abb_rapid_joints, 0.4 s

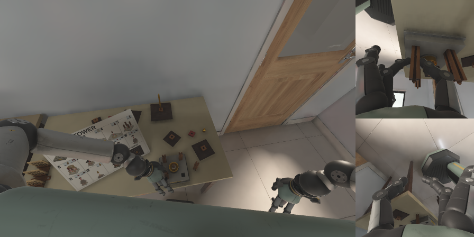R joints 68 85 -118 119 -44 -23 -49, 262 -421 113, 0 1 -100, -96 28 0, 30, tips 0 -25 145, 23 101 131, 0 23 146, -23 100 131. L joints 54 48 -113 117 -23 -31 -32, 303 87 77, 10 -40 -91, 96 27 -2, 14, tips 0 17 144, 23 -78 145, 0 -14 146, -23 -77 145. Torso joints 914. Base. Camera 125 5 849, 57 5 -82, 9 -100 0
T_ROB_R: MoveAbsJ [68.1,85.3,-118.2,119.4,-44.3,-23.5,-49.4], vmax, fine, tool0;
T_ROB_R: g_MoveTo 29.6;
T_ROB_R: Set_thumb [0.0,-24.6,144.7];
T_ROB_R: Set_index [23.0,100.7,131.0];
T_ROB_R: Set_middle [0.0,22.7,146.2];
T_ROB_R: Set_ring [-23.0,100.3,131.3];
T_ROB_L: MoveAbsJ [54.2,48.0,-113.2,117.1,-23.5,-31.5,-32.4], vmax, fine, tool0;
T_ROB_L: g_MoveTo 13.6;
T_ROB_L: Set_thumb [0.0,17.3,144.2];
T_ROB_L: Set_index [23.0,-77.8,145.2];
T_ROB_L: Set_middle [0.0,-14.0,145.6];
T_ROB_L: Set_ring [-23.0,-77.5,145.4];
Set_torso [913.7];
Set_base [0.0,0.0,0.0];

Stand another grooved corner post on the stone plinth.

T_ROB_R: g_MoveTo 29.2;
T_ROB_R: Set_thumb [0.0,-24.3,144.7];
T_ROB_R: Set_index [23.0,102.9,128.8];
T_ROB_R: Set_middle [0.0,23.2,146.4];
T_ROB_R: Set_ring [-23.0,103.5,128.1];
T_ROB_L: MoveAbsJ [54.0,47.8,-113.2,116.8,-23.2,-31.5,-32.5], vmax, fine, tool0;
T_ROB_L: g_MoveTo 0.3;
T_ROB_L: Set_thumb [0.0,6.6,139.5];
T_ROB_L: Set_index [23.0,-78.3,145.0];
T_ROB_L: Set_middle [0.0,0.3,139.7];
T_ROB_L: Set_ring [-23.0,-77.4,145.4];
Set_base [-0.1,-0.1,0.0];
